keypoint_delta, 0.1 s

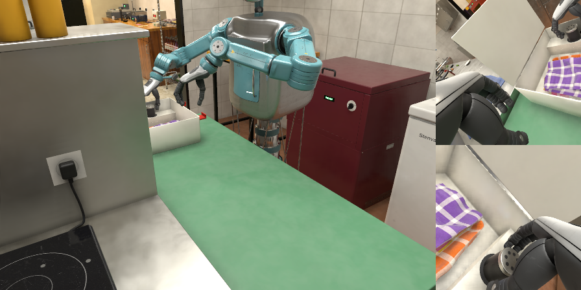R -327 511 1453, 0 100 0, -77 0 -64, 56, tips 15 11 124, 21 82 125, 4 82 125. L -109 383 1156, -7 100 1, 100 7 -2, 45, tips 15 -17 125, 21 -77 126, 4 -76 125. Base. Camera 601, -1 44 90, 100 3 0

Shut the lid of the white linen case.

R500489500503500503497500497t500500500i500500500m500500500 L500500500504500500495500500t500500500m500500500 B500500500
